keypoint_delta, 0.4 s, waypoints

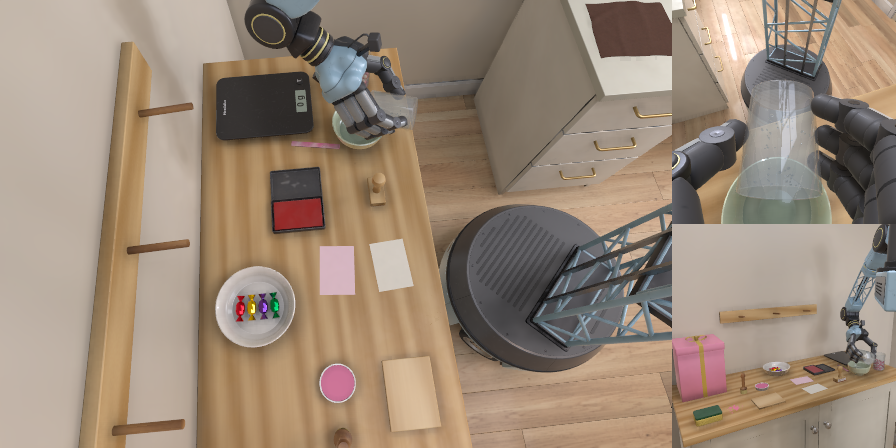R 105 657 472, 74 64 -21, -28 1 -96, 61, tips 0 -45 176, 30 32 178, 0 39 178, -30 35 178. Camera 777, 0 94 33, 100 0 0

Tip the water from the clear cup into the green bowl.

R531461452452541503466540530t500510498i500493498m500494499r500495499
